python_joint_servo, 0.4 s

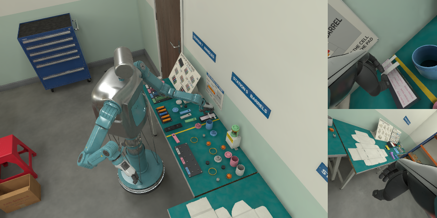R joints -21 50 63 132 59 -101 23, 288 -521 330, 1 0 -100, 91 -42 1, 38, tips 15 20 125, 21 73 125, 4 73 125. L joints 32 15 -16 68 -7 -68 50, 580 327 46, 0 0 -100, -80 -59 0, 1, tips 18 -34 106, 19 -56 108, 7 -44 66. Torso joints 397. Base. Camera 740 -1075 1536, -26 65 -71, 95 30 -7
right.servo_j([-0.375, 0.868, 1.097, 2.306, 1.026, -1.763, 0.397])
right.gripper.move(0.038)
right.move_thumb(0.015, 0.020, 0.125)
right.move_index(0.021, 0.073, 0.125)
right.move_middle(0.004, 0.073, 0.125)
left.servo_j([0.564, 0.262, -0.283, 1.192, -0.122, -1.180, 0.877])
left.gripper.move(0.001)
left.move_thumb(0.018, -0.034, 0.106)
left.move_index(0.019, -0.056, 0.108)
left.move_middle(0.007, -0.044, 0.066)
torso.move(0.397)
base.move(0.000, 0.000, 0.000)

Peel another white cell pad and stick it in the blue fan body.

right.servo_j([-0.375, 0.868, 1.098, 2.307, 1.027, -1.764, 0.397])
left.servo_j([0.312, 0.440, -0.245, 1.584, 0.062, -1.222, 0.673])
left.gripper.move(0.000)
left.move_thumb(0.018, -0.038, 0.104)
left.move_index(0.020, -0.052, 0.106)
left.move_middle(0.007, -0.044, 0.065)
